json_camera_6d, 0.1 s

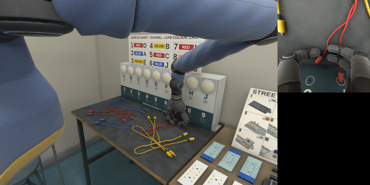R 233 193 991, 10 91 41, -66 -25 71, 20, tips 0 -22 158, 15 19 158, -15 21 159. Base. Camera 511, -1 -94 -33
{"arm": {"position": [0.233, 0.193, 0.991], "rotation": [-0.742, 0.346, -0.574, -0.662, -0.245, 0.708], "gripper": 0.020, "thumb": [0.000, -0.022, 0.158], "index": [0.015, 0.019, 0.158], "middle": [-0.015, 0.021, 0.159]}, "base": [0.000, 0.000, 0.000]}

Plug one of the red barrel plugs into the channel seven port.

{"arm": {"position": [0.234, 0.199, 0.990], "rotation": [-0.741, 0.343, -0.577, -0.662, -0.234, 0.712], "gripper": 0.008, "thumb": [0.000, -0.013, 0.154], "index": [0.015, 0.012, 0.157], "middle": [-0.015, 0.014, 0.157]}, "base": [0.000, 0.000, 0.000]}
